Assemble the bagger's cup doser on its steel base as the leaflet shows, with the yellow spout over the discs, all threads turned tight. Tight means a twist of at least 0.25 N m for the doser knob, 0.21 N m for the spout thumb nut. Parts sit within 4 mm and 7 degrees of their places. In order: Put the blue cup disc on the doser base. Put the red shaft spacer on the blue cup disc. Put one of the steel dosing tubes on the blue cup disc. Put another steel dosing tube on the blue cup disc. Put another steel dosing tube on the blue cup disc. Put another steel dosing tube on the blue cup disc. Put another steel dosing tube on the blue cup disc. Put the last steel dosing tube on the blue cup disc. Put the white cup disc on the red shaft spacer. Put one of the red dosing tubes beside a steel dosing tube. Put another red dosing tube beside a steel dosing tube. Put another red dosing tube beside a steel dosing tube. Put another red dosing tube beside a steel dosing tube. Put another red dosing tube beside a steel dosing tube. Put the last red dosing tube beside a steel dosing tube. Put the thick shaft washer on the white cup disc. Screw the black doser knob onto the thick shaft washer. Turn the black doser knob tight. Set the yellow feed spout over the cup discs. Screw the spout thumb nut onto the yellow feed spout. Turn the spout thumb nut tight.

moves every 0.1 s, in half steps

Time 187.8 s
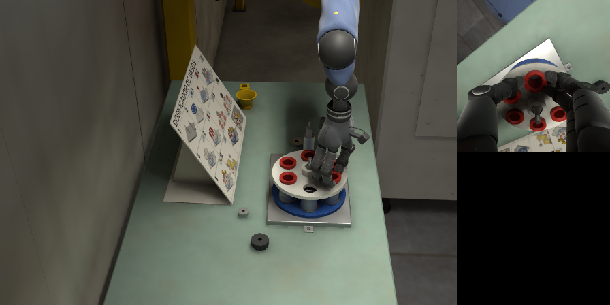C537 R558769582498600499434498425034t500472676i515529677m485528677e574641680

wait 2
Rt500511497i500490498m500491498
Rt500501500i500499500m500499500
R502496496500502500500t500499500i500501500m500501500
Rt500498500i500503500m500503500
R501496498500502500500t500497500i500504500m500504500
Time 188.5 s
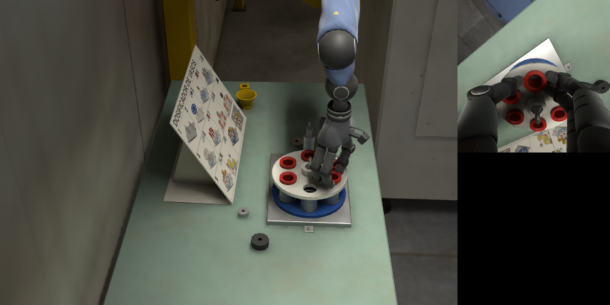C537 R558769581498600499433498426039t500469676i515531678m485531678e574641681

R501494498t500497500
R501478498t500497500
R499460502500494500500t500497500m500502500
R489442519500484500500t500497500i500501500
R479436539502474501500e536450537
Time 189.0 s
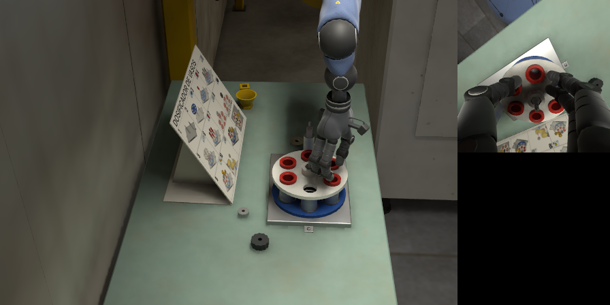C537 R557761583498600499437498422047t500465676i515534678m485534678e577636683

R466444557502468501500i500501500e545452545
R461458570501464498500m500501500e551466551
R459472578501464498500e554480554
R459480582502464501500e552486549
R463486584502464501500e551490546
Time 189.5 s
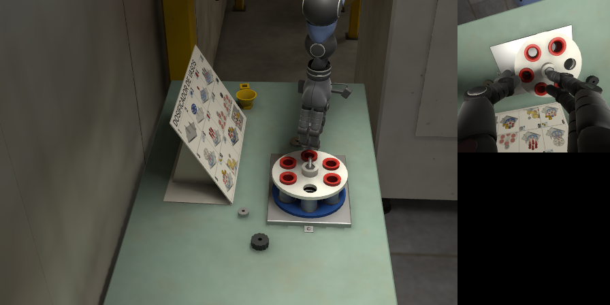C537 R547751603499600499466498406049t500464676i515535678m485535678e590627696

R466490586502464501500e550496544
R472494588502464501500e552498544
R474496592502464501500e553498543
R478498594502464501500e552500540
R482502595502464501500e551500537
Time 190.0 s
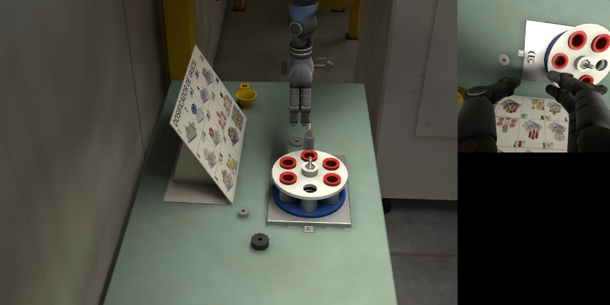C537 R538750629499600498500498400049t500464676i515535678m485535678e605625707

R484504596504462502500
R484504596504462502500
R481506597502464501500
R479508596502464501500e537504524
R475510596502464501500e524498514
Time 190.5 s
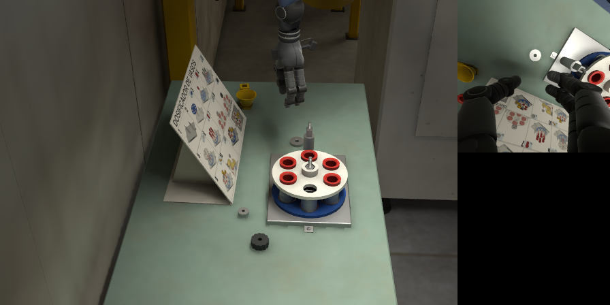C537 R533752656500600499535499406049t500464676i515535678m485535678e616626715

R469510594502464501500
R462512590502464501500
R454514589503464504500
R446516583503464504500e477502487
R436518576502464501500e464520483
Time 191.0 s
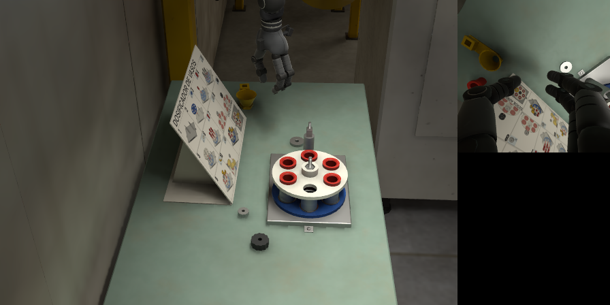C537 R521757682500600499565499424049t500464676i515535678m485535678e617626715

R425518566502464501500e453538478
R419522559504464502500e437528464
R414522550504464502500e427522453
R409520543503466504500e423540448
R407524538503466504500e416550439
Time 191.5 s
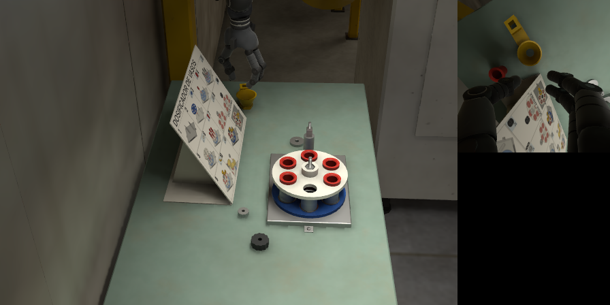C537 R498763699501600499586499450049t500464676i515535678m485535678e600634705

R407528534503466504500
R412528527503470504500e412560419
R422528521504476502500e416568416
R446530512
R469526505
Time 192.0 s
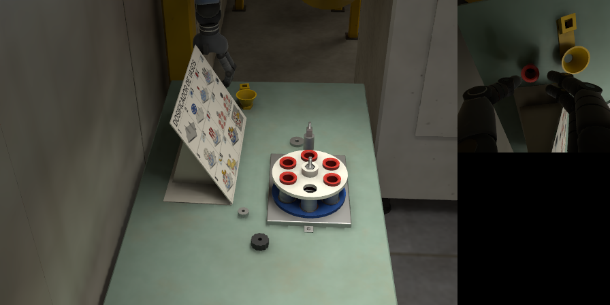C537 R476772707501600499596499472049t500464676i515535678m485535678e579647686

R488518501
R499512497501500503500
R502506496
R502502496
hold
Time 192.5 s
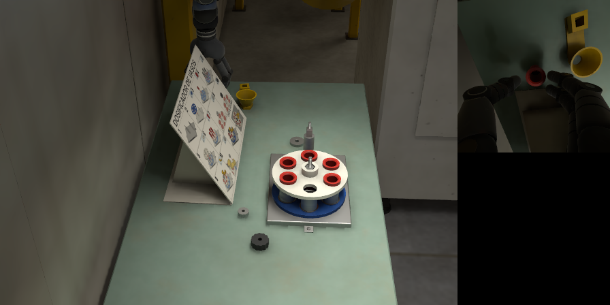C537 R474776707500600499596500472049t500464676i515535678m485535678e577650684

R502498496
hold
hold
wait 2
R504496495
R504494495
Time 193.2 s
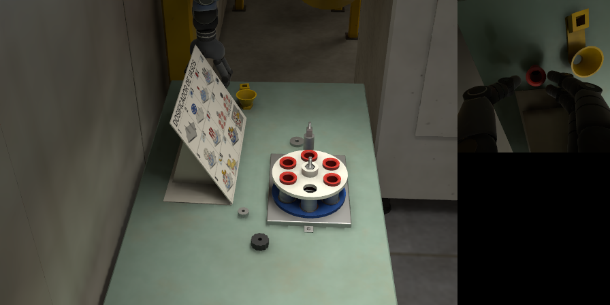C537 R474776707500600500596500472049t500464676i515535678m485535678e577650684

hold
hold
hold
R508508497t500498500i500502500m500502500
R510520498503500499500
R510524498m500501500
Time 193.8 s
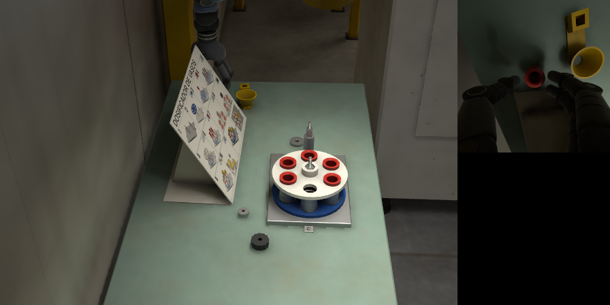C537 R475778707500600500596500472051t500462676i515536678m485536678e577651684

R506520496
R504516497
R504508497
R504502497
hold
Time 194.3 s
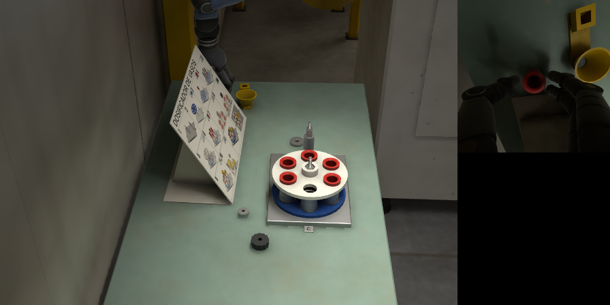C537 R475783707500600501596500472052t500462676i515537678m485537678e577654684

hold
hold
Rt500508500i500492500m500492500
Rt500502500i500498500m500498500
Rt500511498i500492499m500492499
Rt500504500i500495500m500495500
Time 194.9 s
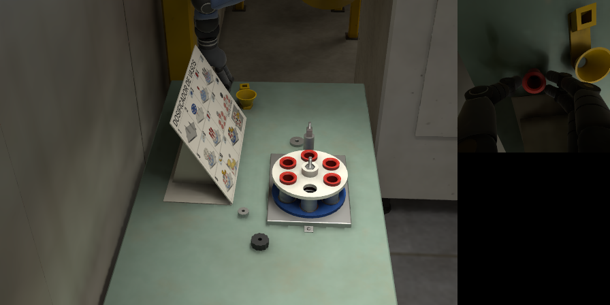C537 R475783707500600501596500472040t500469676i515531678m485531678e577654684

Rm500496500
Rt500500501i500499500m500500501
Rt500511497i500493498m500493498
Rt500522492i500486495m500485495
Rt500526490i500481494m500481494
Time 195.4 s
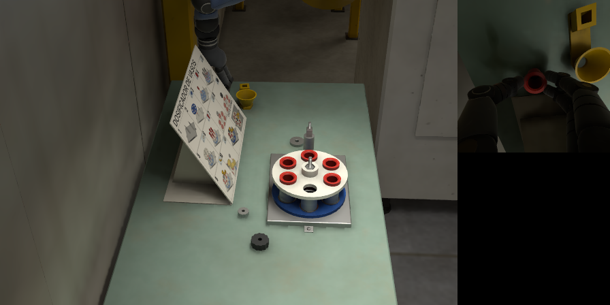C537 R475783707500600501596500472035t500472676i515529677m485529677e577654684

Rt500523491i500482494
R504484497t500524491i500480494m500480494
R504464495i500481494
R514442493500504500500t500523491
R529422489500512500500m500481494
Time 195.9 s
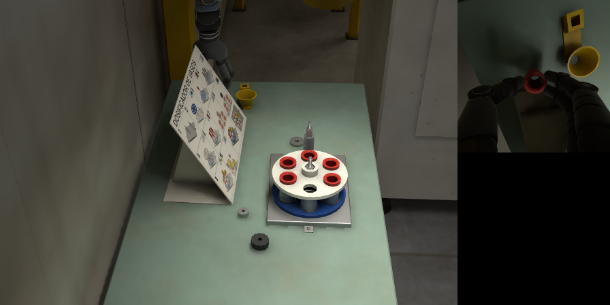C537 R477774707500600501595500470034t500472675i515528677m485529677e579649687

R548414483500520500500
R567420479498522499500
R580430471498524499500
R587440466498526499500
R591450461499526497500e570478553
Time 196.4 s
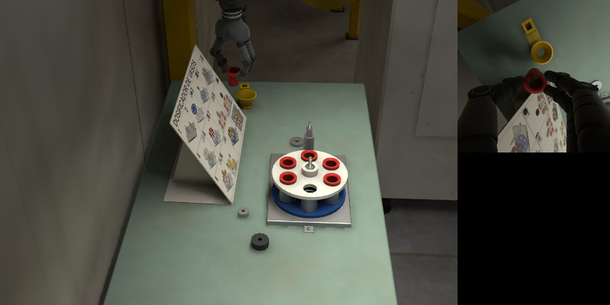C537 R496755700498600501586502449034t500472675i515528677m485529677e600636706

R591458457497526496500e564480543
R590462449497528496500
R587466442497530496500e555484533
R581470432499530497500e543474522
R571474419499530497500e527480513
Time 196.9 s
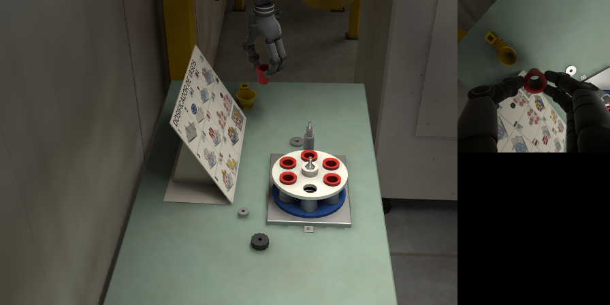C537 R519747685499600502569502428034t500472675i515528677m485529677e618629717

R559480408497530496500e513494506
R544482401497532496500e495486496
R530486395499534497500e474474481
R516490390499534497500e459482474
R508492389499534497500e450496470
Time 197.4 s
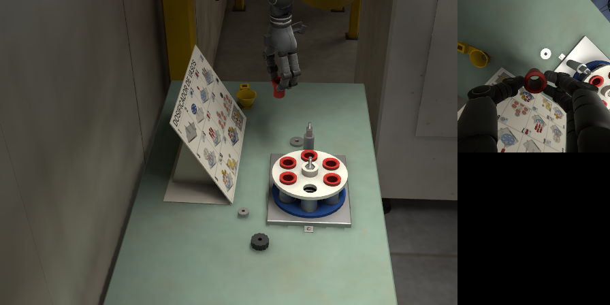C537 R528743658499600501544502410034t500472675i515528677m485529677e616624714

R501494390498534499500e448504469
R496496390498536499500e444506465
R496498392498536499500e437500455
R495500394498536499500e438480449
R497500395498536499500e441480448
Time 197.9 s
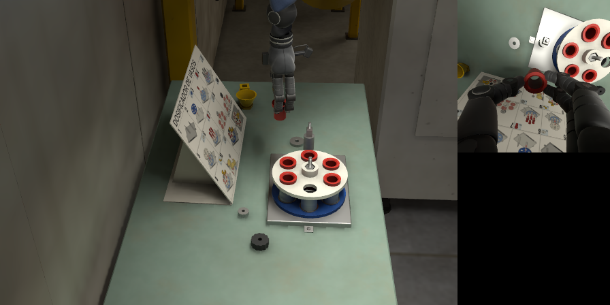C537 R526743629500600501511501401034t500472675i515528677m485529677e599621703

R500502396498536499500e443500451
R505506401498536499500e448512456
R510506403499536502500e451514455
R517506407499536502500e457516460
R526510408500536500500e457522460
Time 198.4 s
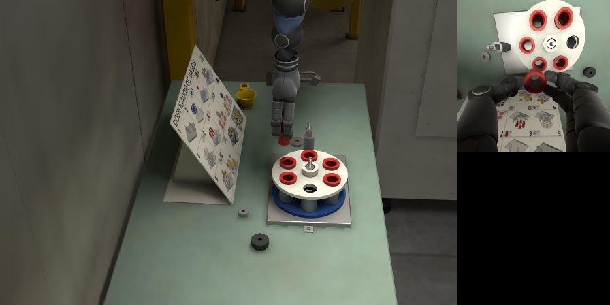C537 R529746602500600501476501403034t500472675i515528677m485529677e584622689

R530512412498538499500e460522459
R536514418498536499500
R541516422498536499500e467520462
R544520426500534500500e465496453
R544526430500528500500e466494451
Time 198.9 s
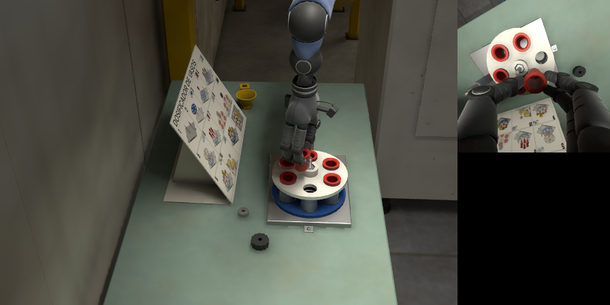C537 R539752581500600501446501416034t500472675i515528677m485529677e573624676

R538526443499518502500e474512466
R526526464e484522482
R516522481498502499500
R507518494
R501510498
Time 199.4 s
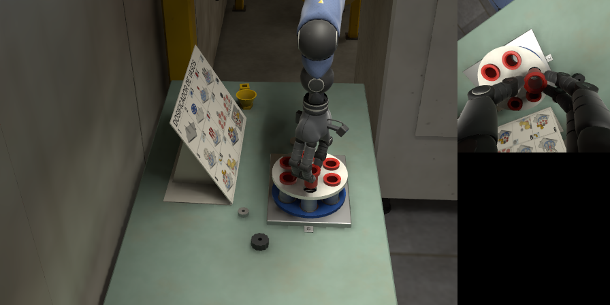C537 R544758574500600500441500420034t500472675i515528677m485529677e568628669

R501506498
R502502496
hold
hold
hold
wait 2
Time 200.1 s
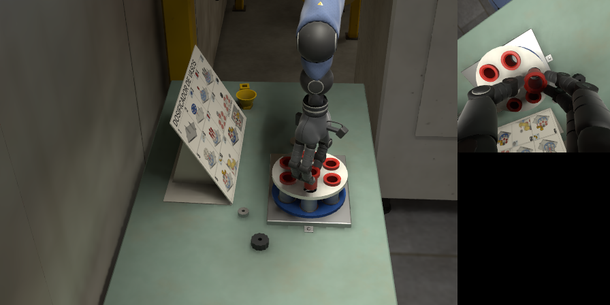C537 R543759574500600500441500419034t500472675i515528677m485529677e568629669

R501498498
R501500498
hold
hold
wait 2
R503498499498500504500
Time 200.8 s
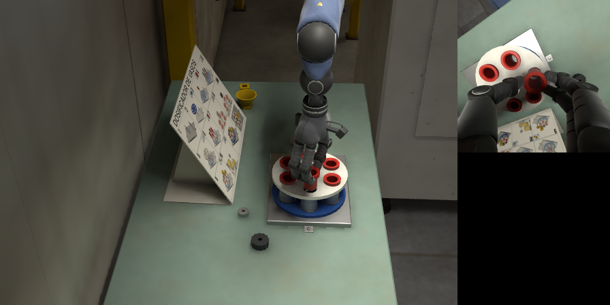C537 R543759574500600500441500419034t500472675i515528677m485529677e568629669

R503500499
R503504499
R501508498
R501508498
R504508497
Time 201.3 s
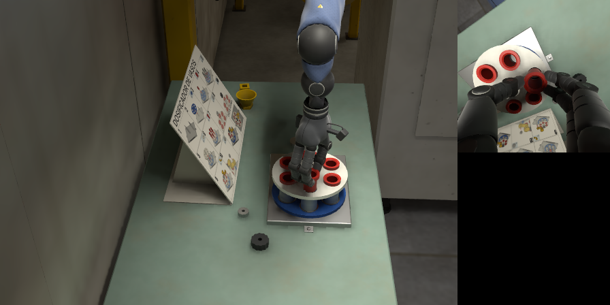C537 R543762574498600499441498419034t500472675i515528677m485529677e568631671

R504508497t500522492i500482495
R504508497
R501506498
R501506498
R501506498
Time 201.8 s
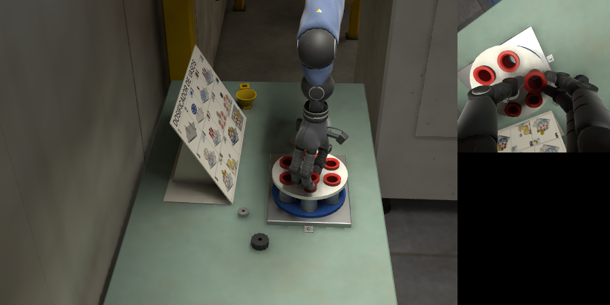C537 R543764574499600499441498419034t500472675i515528678m485529677e568633670

R502508496
R502508496m500482495
R503506499
R503506499
R501508498
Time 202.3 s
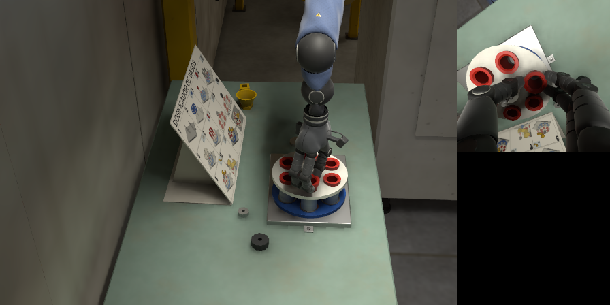C537 R544767574498600499441498419034t500472675i515528678m485529678e568635670

R501508498
R502506496
R502504496
hold
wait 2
Rt500511497i500491498m500491498
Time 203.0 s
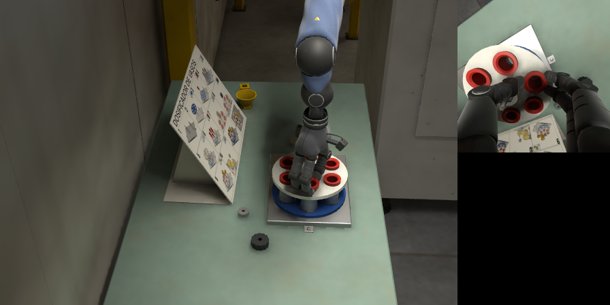C537 R543769574498600499441498419035t500472676i515529678m485529678e567636670

Rt500500499i500499500m500499500
R503496499500502500500t500499500i500501500m500501500
Rt500498500i500503500m500503500
R501496498500502500500t500497500i500504500m500504500
Rt500495500i500505500m500505500
R502486496e503488504
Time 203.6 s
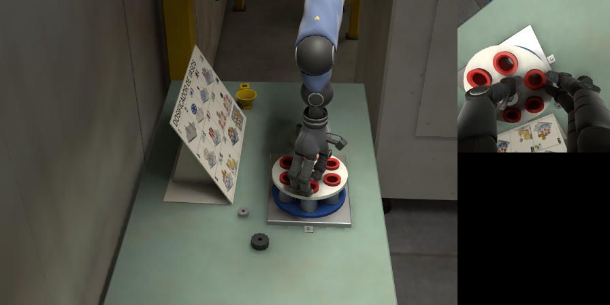C537 R543768574498600499440498420044t500467676i515533678m485533678e567636670

R504474497500496500500t500497501m500502500
R504464497t500498501
R501462498
R501474498
hold
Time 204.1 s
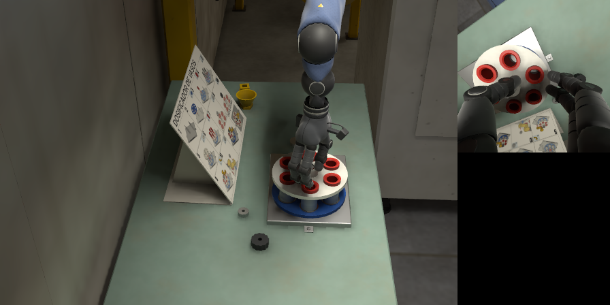C537 R543761575498600499441498419049t500464677i515535678m485535678e569631671

R502498496
hold
hold
hold
Rt500497501i500503501m500503501
Rt500484505i500516504m500516504
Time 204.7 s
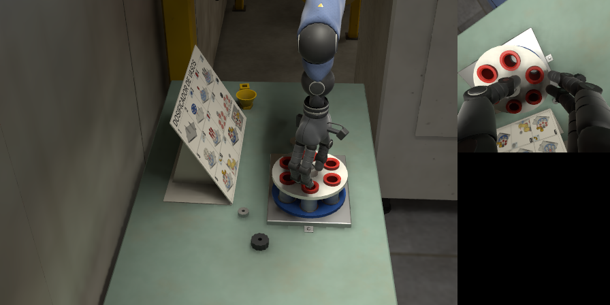C537 R544761574499600499441498419052t500462677i515537679m485537679e569631671

Rt500469505i500535504m500535504
Rt500456501i500542501m500542501
Rt500459495i500539496m500539496
Rt500475495i500524495m500524495
Rt500488496
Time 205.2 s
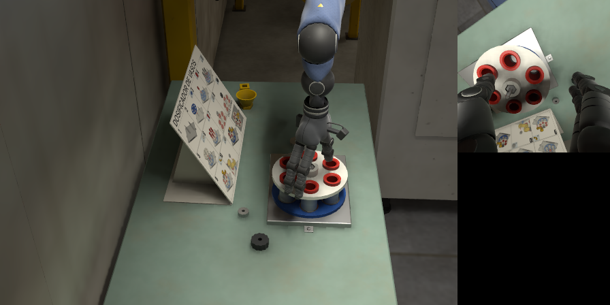C537 R543761574499600499441498419152t500411678i515587679m485587679e569631671

Ri500505499m500505499
hold
R505490504500496500500t500508500i500491500m500491500
R508478517500488500500t500512500i500488500m500488500
R514474531500480500500t500512499i500489499m500489499
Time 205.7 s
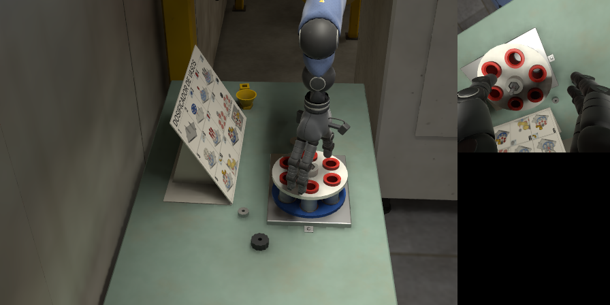C537 R544758577499600499446498416140t500418677i515580679m485580679e570629673

R518480546502470501500t500509499i500490499m500490499e531480541
R523490555502464501500t500507500i500489500m500489500e536482546
R524498558500464500500t500506500i500488500m500488500e543492554
R526502557500462500500t500506500i500488500m500488500e544500552
R527504559502462501500t500506500i500488500m500488500e546500553
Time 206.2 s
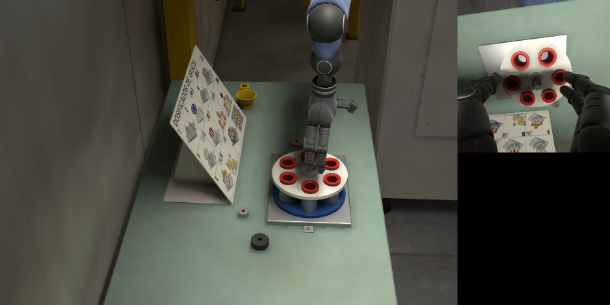C537 R550757593498600499478498402112t500429677i515564678m485564678e580625686

R529506560503464499500t500507500i500488500m500488500e545502550
R530510563501464498500t500508500i500488500m500488500e550506552
R527512564500462500500t500509500i500488500m500488500e553506551
R528514566502462501500t500509500i500488495m500488495
R525516569502464501500t500509500i500488489m500488489
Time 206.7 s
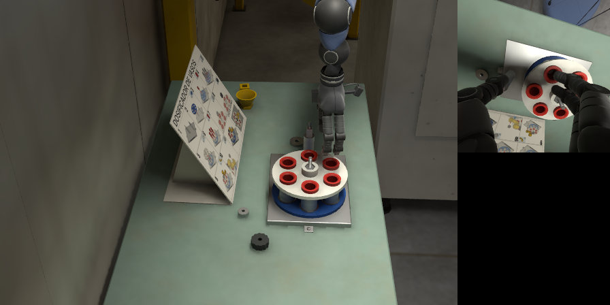C537 R558761611499600499514499401081t500441677i515545676m485545676e594626700

R520520571500464500500t500510500i500487483m500487483
R512524574500462500500t500509500i500496493m500496493e566534553
R501528578502462501500t500512493i500496493m500496493e563546549
R487532580502464501500t500512488
R472534579502464501500t500512484i500498496m500498496
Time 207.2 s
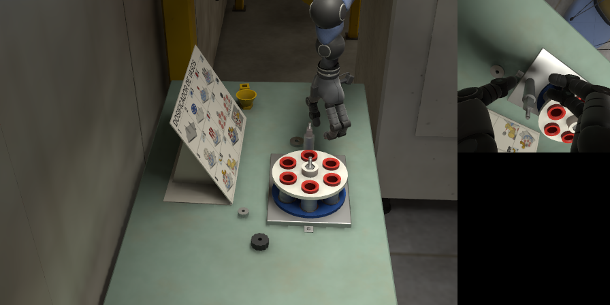C537 R558769633500600499547499412053t500459668i515534661m485534661e611634713

R460540576502462501500t500508493i500498498m500498498
R448544573502462501500t500507502i500495498m500495498e523546517
R445548569502466501500t500498503i500501500m500501500
R449554562502470501500t500499495
R460550543501476503500
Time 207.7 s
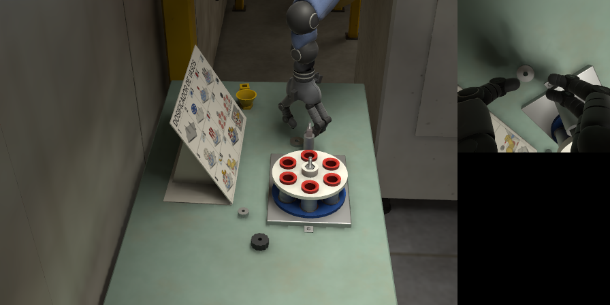C537 R544783652501600499573498432048t500464662i515534660m485534660e614643716

R476542522503488504500
R491530509
R497518501
R502510496
R502506496500500500500
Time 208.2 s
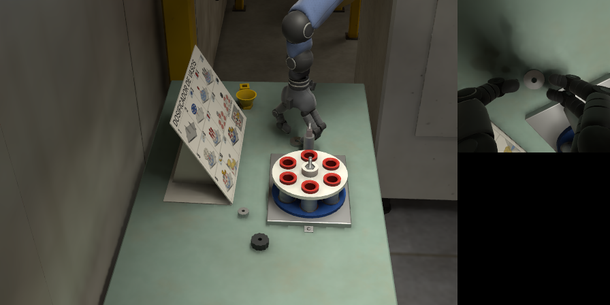C537 R541790655500600500575500434049t500464659i515535660m485535660e612647715

hold
hold
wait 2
R503498499
R501502498
R501504498
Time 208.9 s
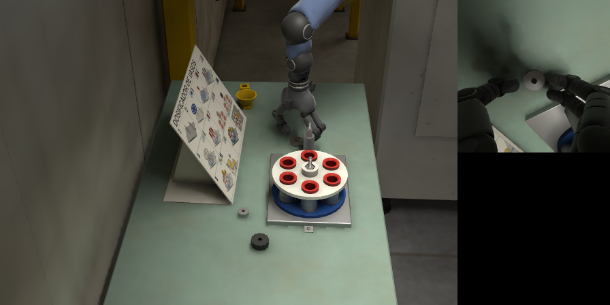C537 R541792655500600500575500434049t500464659i515535660m485535660e612647714

R501506498
R501506498
R501506498
R501506498
R502506496
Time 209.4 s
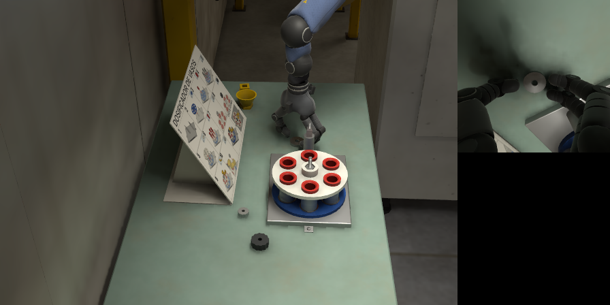C537 R541794655500600500575500434049t500464659i515535660m485535660e611649714

R502506496
R503506499
R503506499
R501504498
R501502498
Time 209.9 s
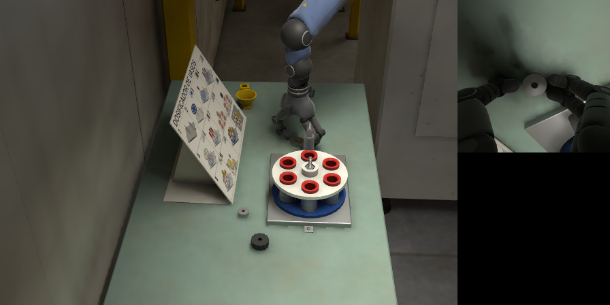C537 R541796655500600500575500434048t500464659i515535660m485535660e611650714

R501496498
Rt500500501
Rt500500501
Rt500501500
Rt500500499
hold
Ri500499500m500499500
Rt500509500i500491500m500491500
Rt500502501i500498500m500498500
Rt500507498i500494498m500494498
Rt500505500i500495500m500495500
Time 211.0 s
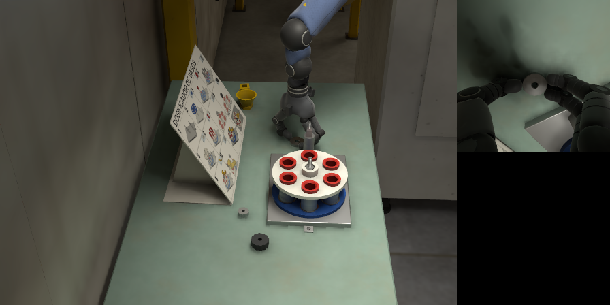C537 R541796655500600500575500434037t500470658i515529660m485529660e611650714

Rt500505500i500495500m500495500
Rt500498501i500501501m500500501
Rt500504498i500495498m500496498
Rt500511494i500490495m500491495
Rt500516492i500486494m500487494
Ri500487494
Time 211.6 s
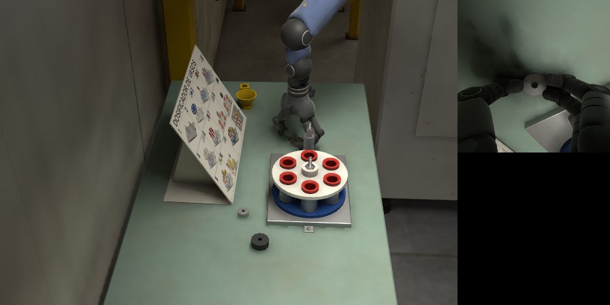C537 R541796655500600500575500434033t500472658i515528660m485527660e611650714

R504486497t500516493i500485494m500486495
R504468495
R510444487502502501500i500486494
R521424474502504501500t500515493m500487494
R532418460500506500500t500514493i500487494m500488494e517462510
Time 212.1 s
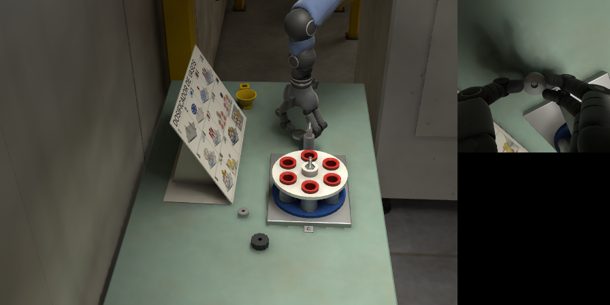C537 R543786652499600500574501433033t500472658i515527660m485527660e614646716

R544422448498506499500i500488495m500489495
R549426439500506500500t500513494
R549434433501506498500
R545440424499506497500i500489495
R539442417499506497500t500512494m500490495e472476480
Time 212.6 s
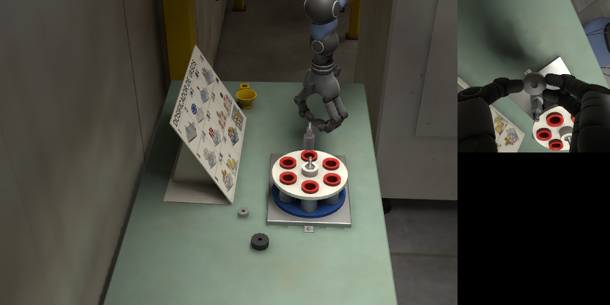C537 R556767636498600500570501429033t500472658i515527660m485527660e615638716

R528446412501506498500e456472471
R516450406501506498500e442472459
R497454403499506497500e432476448
R482462403499506497500e426480441
R466472407e423486433
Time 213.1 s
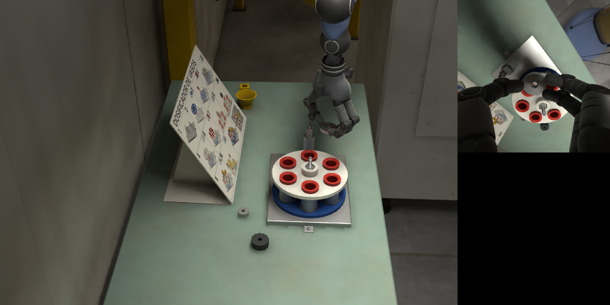C537 R557755611499600500566501425033t500472658i515527660m485527660e598630703

R454480410500504500500e426492432
R451494417500506500500e434502438
R454508428500506500500e441510441
R467518449
R482524472
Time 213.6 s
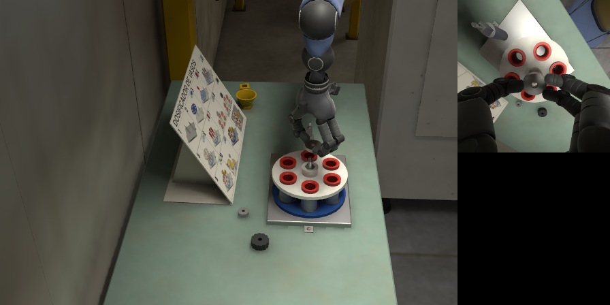C537 R545755591500600501562501422033t500472658i515527660m485527660e579630685

R496522489
R502514496
R503508499
R501504498499500502500
hold
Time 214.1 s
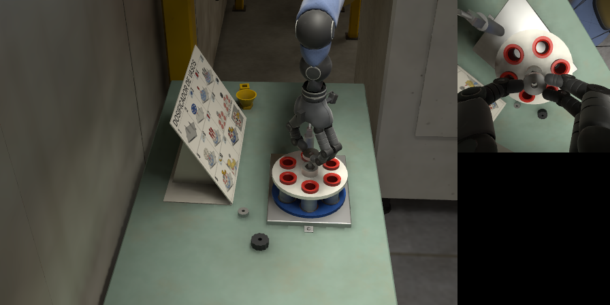C537 R544760590499600501563501422033t500472658i515527660m485527660e578633684

R502498496
hold
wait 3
R503498499
R503502499
R503506499
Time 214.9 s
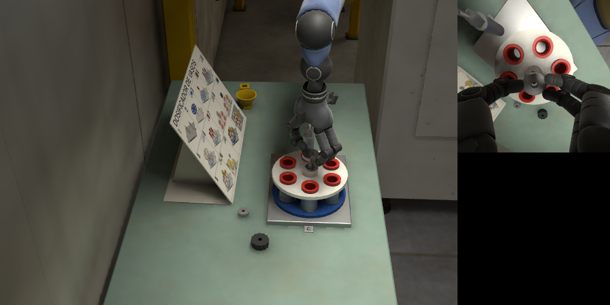C537 R544760590499600500563501422033t500472658i515527660m485527660e578634684

R501508498
R501508498
R502508496
R504508497
R503508499
